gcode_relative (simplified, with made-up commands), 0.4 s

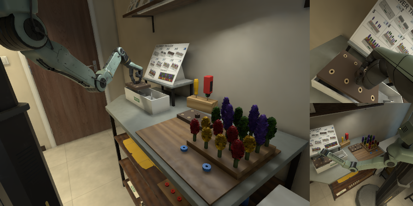R 820 -79 158, 1 -1 -100, 74 -68 2, 12, tips 20 33 149, 21 75 150, 8 54 76, -14 51 67. Base. Camera -368 -574 446, 89 27 -35, 27 -96 -8

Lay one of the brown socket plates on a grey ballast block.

G91 G1 X-0.3 Y0.3 Z-2.6 A0.0 B0.0 C0.0 S0.0
